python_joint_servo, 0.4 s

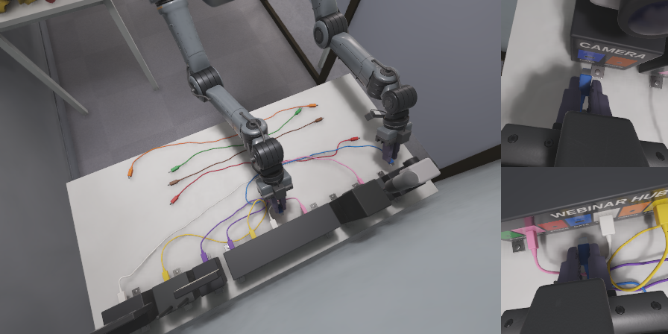R joints 36 1 -6 74 10 -75 1, 729 -240 70, 56 -6 -82, -11 -99 0, 15. L joints 44 -1 -4 59 -6 -67 6, 774 190 64, 58 -5 -82, -9 -100 0, 15. Torso joints 367. Base. Camera 790 -392 794, -29 18 -94, 50 86 2
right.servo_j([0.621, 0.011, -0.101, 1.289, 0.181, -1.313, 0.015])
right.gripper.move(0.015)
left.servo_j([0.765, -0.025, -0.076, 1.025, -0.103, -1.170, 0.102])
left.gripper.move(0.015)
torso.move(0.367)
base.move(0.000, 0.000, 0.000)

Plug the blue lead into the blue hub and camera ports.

right.servo_j([0.670, -0.002, -0.076, 1.175, 0.156, -1.244, 0.012])
right.gripper.move(0.000)
left.servo_j([0.804, -0.026, -0.083, 0.941, -0.094, -1.125, 0.101])
left.gripper.move(0.000)
